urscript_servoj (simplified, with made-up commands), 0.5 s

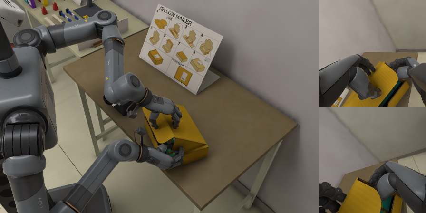R joints -11 35 -28 131 -24 -58 148, 530 -198 932, 79 52 -33, 43 -85 -31, 2, tips 16 40 120, 24 56 123, 6 62 124, -14 59 120. L joints 90 31 -83 115 47 -82 97, 501 -134 1000, 9 -2 -100, -98 20 -9, 50, tips 16 -13 124, 27 -80 125, 6 -80 124, -16 -80 121. Torso joints 628. Base. Camera 277 -810 1833, 20 67 -72, 96 -29 0
right: servoj([-0.1995, 0.6031, -0.4850, 2.2794, -0.4182, -1.0176, 2.5906])
right: rq_move(248)
right: set_thumb([0.016, 0.040, 0.120])
right: set_index([0.024, 0.056, 0.123])
right: set_middle([0.006, 0.062, 0.124])
right: set_ring([-0.014, 0.059, 0.120])
left: servoj([1.5624, 0.5461, -1.4491, 2.0049, 0.8125, -1.4279, 1.6921])
left: rq_move(122)
left: set_thumb([0.016, -0.013, 0.124])
left: set_index([0.027, -0.080, 0.125])
left: set_middle([0.006, -0.080, 0.124])
left: set_ring([-0.016, -0.080, 0.121])
set_torso([0.628])
set_base([0.000, 0.000, 0.0000])

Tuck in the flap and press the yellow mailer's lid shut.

right: servoj([-0.1966, 0.6084, -0.4730, 2.2992, -0.3754, -1.0279, 2.5746])
right: rq_move(232)
right: set_thumb([0.017, 0.036, 0.121])
right: set_index([0.024, 0.060, 0.123])
right: set_middle([0.006, 0.066, 0.124])
right: set_ring([-0.014, 0.063, 0.120])
left: servoj([1.5617, 0.5443, -1.4511, 2.0026, 0.8100, -1.4263, 1.6928])
left: rq_move(123)
left: set_thumb([0.017, -0.013, 0.123])
set_base([0.000, 0.000, -0.0002])
